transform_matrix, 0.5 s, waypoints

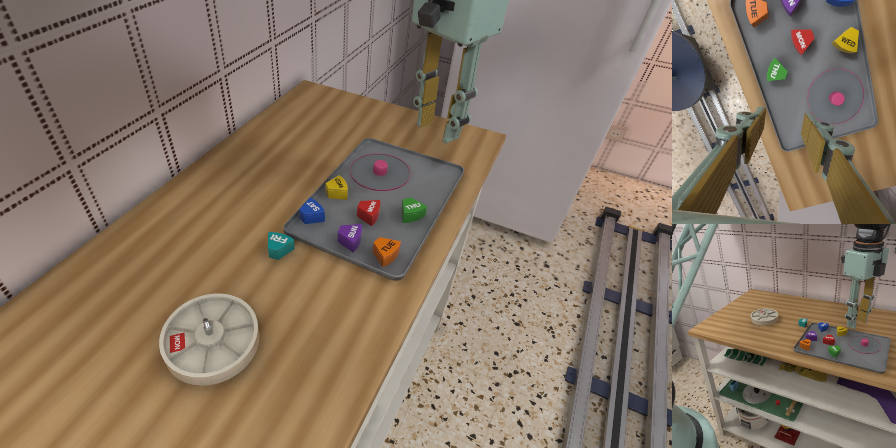R 687 -279 186, -2 -1 -100, 90 -44 -1, 54. Camera 508 444 611, 34 -64 -69, -88 -48 1
matrix: 0.435 0.900 -0.018 0.687 0.900 -0.436 -0.013 -0.279 -0.019 -0.010 -1.000 0.186; gripper: 0.054

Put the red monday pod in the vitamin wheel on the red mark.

matrix: -0.131 0.991 0.004 0.763 0.991 0.131 -0.003 -0.151 -0.003 0.004 -1.000 0.086
